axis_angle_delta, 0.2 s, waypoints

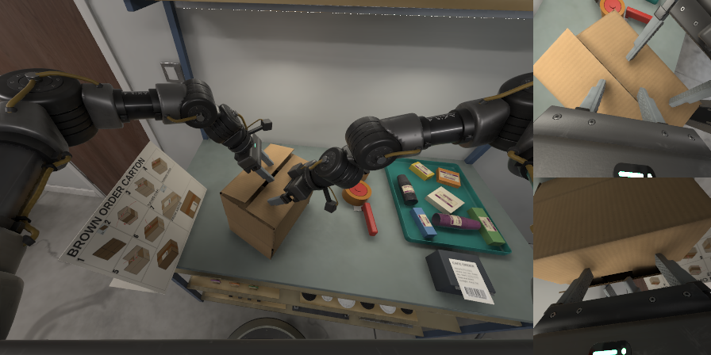R 501 -51 1101, 35 51 -78, -82 57 0, 110. L 558 -10 1116, 1 -57 -82, -100 -1 -1, 57. Base. Head 0 49. Camera 126 0 1584, 65 0 -76, 0 -100 0

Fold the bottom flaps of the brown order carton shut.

right position: 0.1 -0.1 -0.3; rotation: -0.51 0.86 -0.03 0.4; gripper: 11.0
left position: -0.4 -0.8 -1.6; rotation: -0.58 0.54 -0.61 0.2; gripper: 5.6
base: 0.0 0.0 0.0
